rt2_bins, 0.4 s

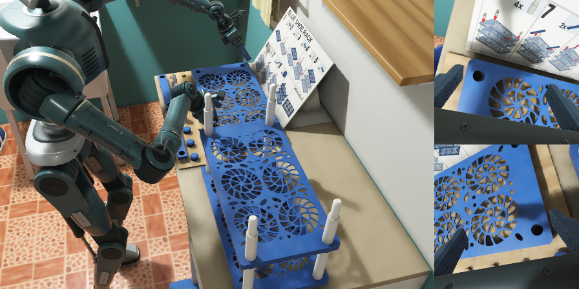R 493 31 121, 58 29 -76, 14 -96 -25, 110. L 618 440 115, 51 -15 -84, 14 -96 25, 110. Base. Camera 390 -1112 1086, 5 73 -69, 100 -8 -1

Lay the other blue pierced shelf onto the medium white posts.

0 127 128 116 128 128 128 0 129 129 119 128 128 128 0 128 128 128
